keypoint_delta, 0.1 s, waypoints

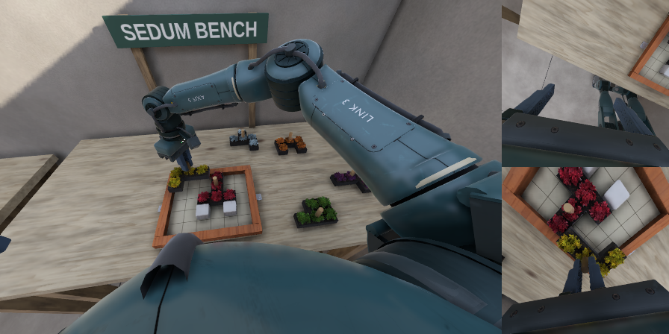R -207 398 368, 0 100 0, -39 -1 -92, 13. L -435 261 61, 0 100 0, 94 0 34, 110. Base. Head -20 48. Camera 1356, 0 74 67, 100 0 0

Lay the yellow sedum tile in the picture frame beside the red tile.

R499508500495501488505501512 L500500500 B500500500 E505500
